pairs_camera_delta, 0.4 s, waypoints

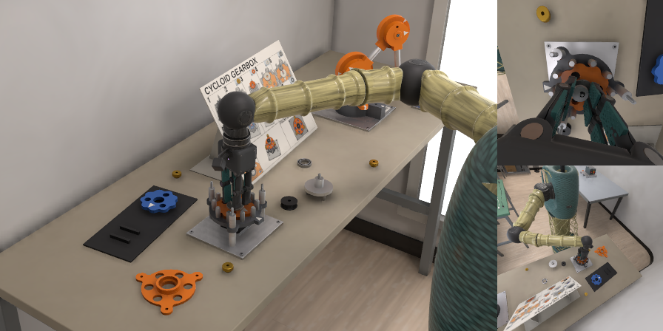R -29 74 1700, -1 85 52, -63 -41 66, 25. Base. Camera 1888, 1 -86 -51

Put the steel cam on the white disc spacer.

position x=+0 y=+3 z=+2 rotation rx=-0.2 ry=+0.5 rz=+0.4 grip=-23
